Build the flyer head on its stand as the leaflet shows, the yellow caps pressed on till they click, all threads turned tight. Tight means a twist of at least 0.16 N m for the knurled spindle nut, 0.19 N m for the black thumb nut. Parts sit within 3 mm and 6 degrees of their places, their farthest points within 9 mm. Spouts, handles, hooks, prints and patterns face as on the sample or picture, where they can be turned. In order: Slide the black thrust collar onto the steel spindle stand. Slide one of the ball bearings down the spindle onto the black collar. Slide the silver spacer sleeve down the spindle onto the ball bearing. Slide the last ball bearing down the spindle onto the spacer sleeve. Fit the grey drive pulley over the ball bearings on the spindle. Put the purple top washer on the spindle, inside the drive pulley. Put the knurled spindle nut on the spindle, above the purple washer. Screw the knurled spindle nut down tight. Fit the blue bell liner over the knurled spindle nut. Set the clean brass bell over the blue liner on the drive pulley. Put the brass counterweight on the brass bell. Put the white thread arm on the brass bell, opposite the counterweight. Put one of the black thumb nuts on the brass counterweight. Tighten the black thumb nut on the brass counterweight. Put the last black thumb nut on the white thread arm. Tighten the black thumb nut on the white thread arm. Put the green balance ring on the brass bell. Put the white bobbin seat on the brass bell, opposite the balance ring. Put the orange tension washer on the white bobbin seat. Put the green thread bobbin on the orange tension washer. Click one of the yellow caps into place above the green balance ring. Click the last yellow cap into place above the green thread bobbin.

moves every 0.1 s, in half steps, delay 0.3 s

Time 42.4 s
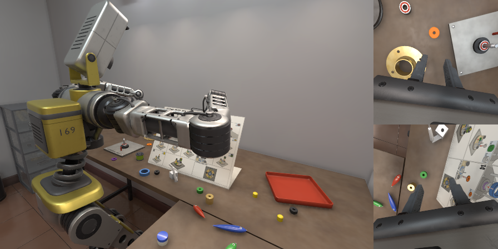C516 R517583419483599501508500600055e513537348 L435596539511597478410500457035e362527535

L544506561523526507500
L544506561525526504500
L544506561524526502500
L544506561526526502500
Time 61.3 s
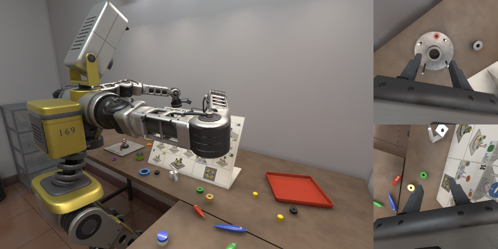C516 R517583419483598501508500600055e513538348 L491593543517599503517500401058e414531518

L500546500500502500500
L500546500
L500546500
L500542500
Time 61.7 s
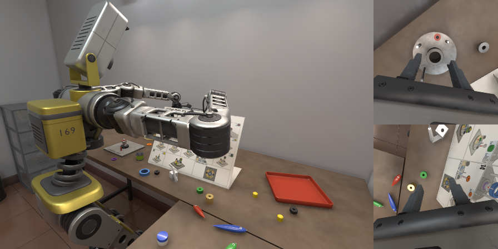C516 R517583419483598501508500600055e513538348 L491601544517599503516500401058e415536517

L500532500
L500520500
L500510500
hold
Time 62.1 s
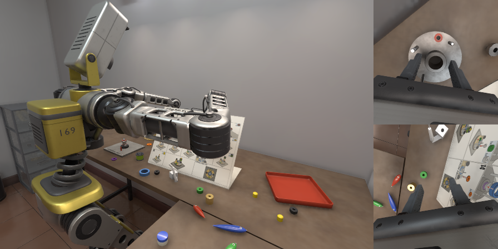C516 R517583419483598501508500600055e513538348 L491610544517599503516500401058e417541516

hold
L500500500500500500460
L500500500500500500460
L501500502500500500460
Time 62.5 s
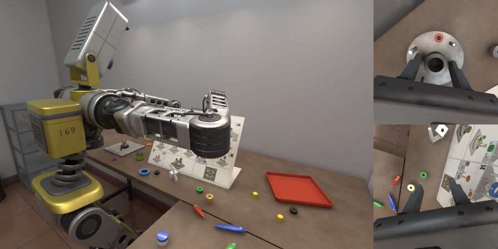C516 R517583419483598501508500600055e513538348 L491611544517599503516500401058e417542516

L500500500500500500490
L500500500500498500490
L500500500500500500490
L498500501500500500500
hold
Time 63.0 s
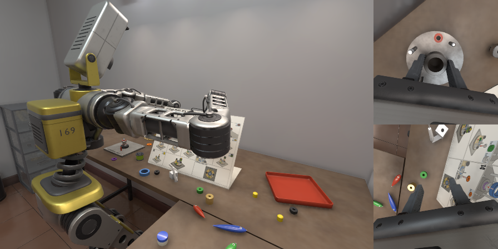C516 R517583419483598501508500600055e513538348 L492611544517598503516500401046e417542516

hold
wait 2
L500488500
L497474499500502500500
L487454492500510500500
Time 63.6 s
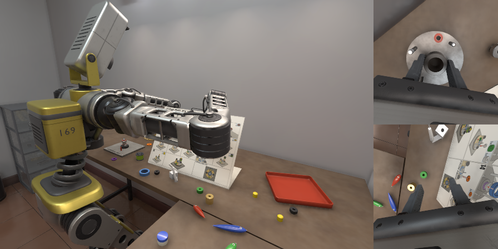C516 R517583419483598501508500600055e513538348 L491611544517598503516500401046e416542516

L471444484500520500500
L459454478499528498500
L453474474499534498500e441460537
L452486472500536500500
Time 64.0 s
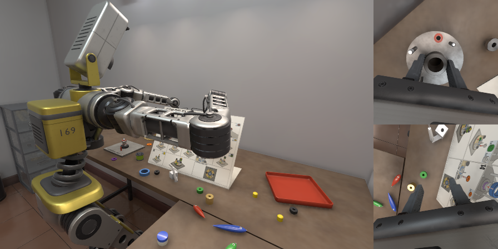C516 R517583419483598501508500600055e513538348 L488604542517599502508500400046e411535521

L451486472500536500500
L451486472500536500500
L451486472500534500500
L451488472498534501500
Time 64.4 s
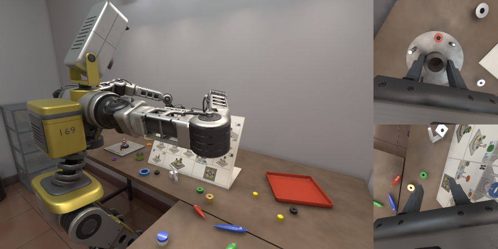C516 R517583419483598501508500600055e513537348 L478600536517598497482500402046e398529528

L451488472498536501500
L451488472500536500500
L451488472500534500500
L449488473500534500500
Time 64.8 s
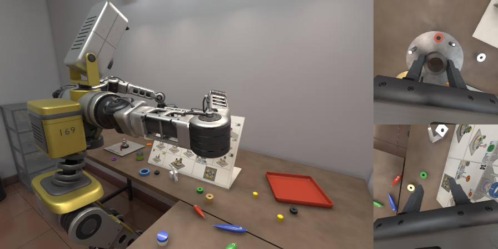C516 R517583419483598501508501600055e513538348 L467598530516598492456500410046e388526532

L449488475500534500500
L451488474500534500500
L451488472501534502500
L449488473501534502500
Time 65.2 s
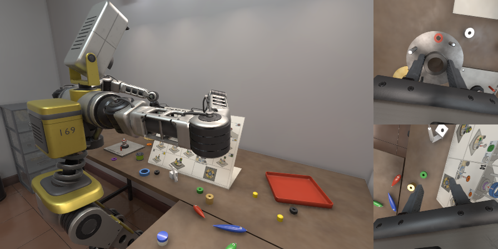C516 R517583419483598501508500600055e513538348 L455596524514598489434501425046e378525534

L449488475498536501500e460490501
L449488475498536501500
L449488473500534500500
L449488473500534500500
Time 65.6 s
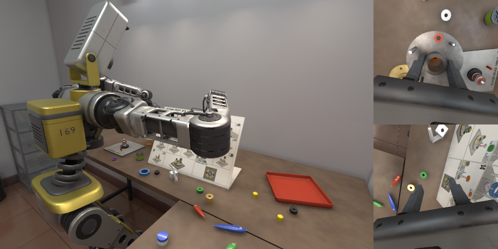C516 R517583419483598501508501600055e513538348 L444594518510598486416500445046e369524535

L449488473500534500500
L451490474500534500500
L451490474500534500500
L449488475501534502500
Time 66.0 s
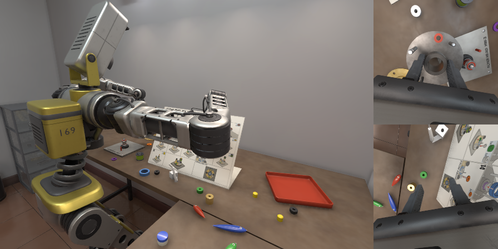C516 R517583419483598501508500600055e513538348 L433592513506598484405501469046e360523534

L449488475501536502500
L449488475498536501500e466496493
L451488474498532501500
L459490480500526500500
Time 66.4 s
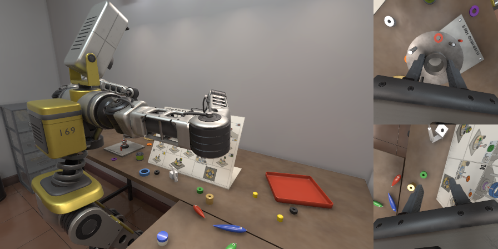C516 R517583419483598501508500600055e513538348 L422590507501599483400500496046e352524533

L472492486500520500500
L487496492
hold
L500498500
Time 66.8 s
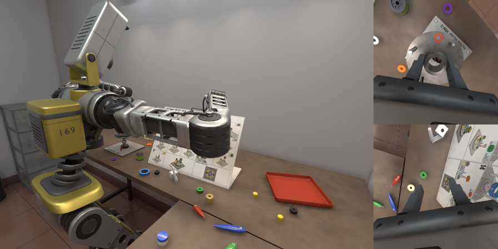C516 R517583419483598501508500600055e513537348 L413588502498598483401501517046e346524532

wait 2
L497502505
L493508511
L490518514
L490526514500502500500
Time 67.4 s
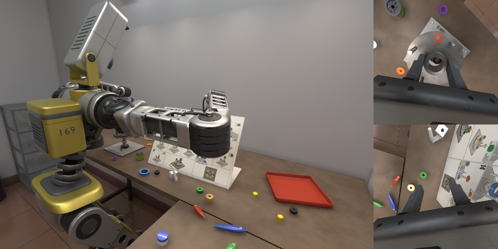C516 R517583419483598501508500600055e513537348 L412589502497598483402500517046e345524532

L492530509
L497528503
L500522500
L502516499
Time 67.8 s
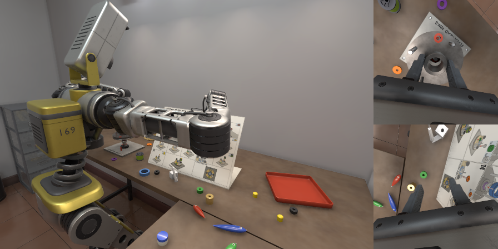C516 R517583419483598501508500600055e513537348 L410594505497598482402500518046e343527532

L502514499
L500514500
L500518500
L500524500e507502502
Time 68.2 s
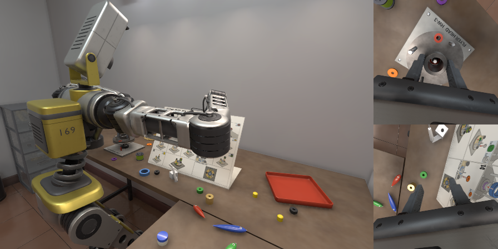C516 R517583419483598501508500600055e513537348 L410599505497598483402500518046e344529532

L498526501
L498524501
L500522500
L500520500
